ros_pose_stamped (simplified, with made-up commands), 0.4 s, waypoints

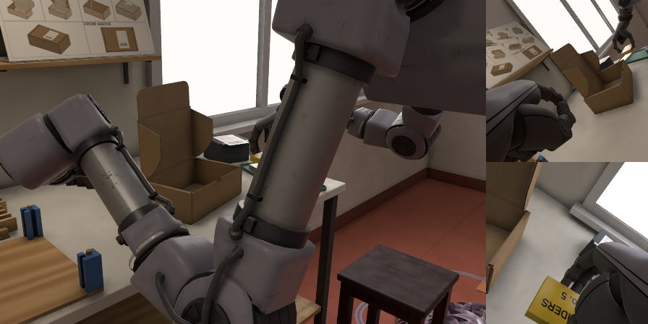R 551 -437 93, 1 8 -100, 99 -13 0, 47, tips 14 15 124, 23 77 125, 5 77 125, -12 42 56, -28 40 50. L 494 182 176, 28 -34 -90, -56 70 -44, 0, tips 33 -78 94, 27 -111 121, 5 -40 64, -11 -37 58, -27 -36 54. Base. Camera -124 616 472, 55 -77 -31, -81 -59 3
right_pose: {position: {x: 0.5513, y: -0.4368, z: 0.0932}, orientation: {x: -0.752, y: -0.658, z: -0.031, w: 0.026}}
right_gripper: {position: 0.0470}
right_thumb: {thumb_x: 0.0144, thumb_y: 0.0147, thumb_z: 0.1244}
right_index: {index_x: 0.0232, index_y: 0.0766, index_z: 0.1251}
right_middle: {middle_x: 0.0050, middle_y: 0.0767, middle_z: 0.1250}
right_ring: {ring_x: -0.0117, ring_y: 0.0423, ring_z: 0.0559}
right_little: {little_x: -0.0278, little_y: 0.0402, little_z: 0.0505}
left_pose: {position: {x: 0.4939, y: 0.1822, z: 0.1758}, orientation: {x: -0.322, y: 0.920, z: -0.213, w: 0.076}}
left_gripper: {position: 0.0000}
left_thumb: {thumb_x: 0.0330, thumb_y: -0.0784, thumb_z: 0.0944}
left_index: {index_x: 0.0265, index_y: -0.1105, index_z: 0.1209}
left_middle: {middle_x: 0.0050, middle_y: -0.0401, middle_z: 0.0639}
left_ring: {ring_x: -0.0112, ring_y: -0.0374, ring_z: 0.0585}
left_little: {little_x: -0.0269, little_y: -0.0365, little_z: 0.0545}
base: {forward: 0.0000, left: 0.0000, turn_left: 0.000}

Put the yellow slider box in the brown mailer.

right_pose: {position: {x: 0.5676, y: -0.2787, z: 0.1207}, orientation: {x: -0.662, y: -0.748, z: -0.022, w: 0.027}}
right_gripper: {position: 0.0323}
right_thumb: {thumb_x: 0.0158, thumb_y: 0.0327, thumb_z: 0.1220}
right_index: {index_x: 0.0223, index_y: 0.0676, index_z: 0.1239}
right_middle: {middle_x: 0.0050, middle_y: 0.0674, middle_z: 0.1228}
right_ring: {ring_x: -0.0116, ring_y: 0.0424, ring_z: 0.0558}
right_little: {little_x: -0.0275, little_y: 0.0399, little_z: 0.0508}
left_pose: {position: {x: 0.4941, y: 0.1822, z: 0.1760}, orientation: {x: -0.321, y: 0.920, z: -0.213, w: 0.077}}
left_thumb: {thumb_x: 0.0331, thumb_y: -0.0783, thumb_z: 0.0944}
left_index: {index_x: 0.0267, index_y: -0.1111, index_z: 0.1202}
left_middle: {middle_x: 0.0050, middle_y: -0.0407, middle_z: 0.0636}
left_ring: {ring_x: -0.0110, ring_y: -0.0375, ring_z: 0.0582}
left_little: {little_x: -0.0267, little_y: -0.0357, little_z: 0.0546}
base: {forward: 0.0001, left: -0.0003, turn_left: 0.000}
